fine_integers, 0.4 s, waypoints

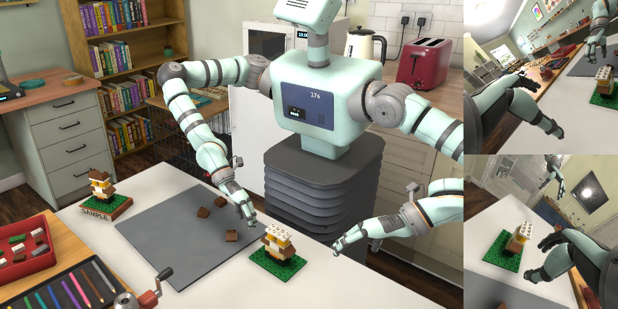R 463 50 113, -1 24 -97, 31 92 22, 51, tips 13 8 104, 17 71 105, 3 71 105. L 465 356 200, 10 -39 -91, -82 48 -30, 81, tips 13 10 103, 18 -89 104, 3 -90 105. Base. Camera 1036 580 739, -62 -62 -48, -69 72 -5
46292,4973,11350,-4784,-30313,-3670,5063,1272,771,10444,1734,7086,10523,329,7101,10524,46524,35617,20033,14217,-26137,6096,8060,1270,1031,10332,1783,-8902,10427,342,-8951,10525,0,0,0

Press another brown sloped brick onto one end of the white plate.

46276,1931,9425,2437,-29994,-1818,5026,1277,817,10470,1733,7035,10556,326,7055,10498,46545,35680,19994,14211,-26133,6113,8060,1269,1025,10334,1784,-8896,10429,342,-8945,10527,8,13,1
